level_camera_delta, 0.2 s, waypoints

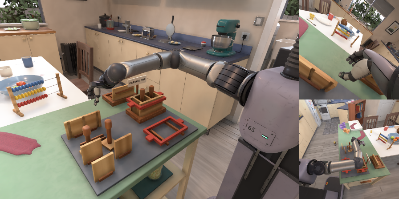R -233 379 660, -28 96 -7, -64 -13 75, 38, tips 13 14 105, 18 65 105, 3 65 106, -11 65 102. Base. Camera 514, 2 48 88, 100 -5 0

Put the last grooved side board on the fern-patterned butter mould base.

R481503453482497498501t500500500i500500500m500500500r500500500 B500500500
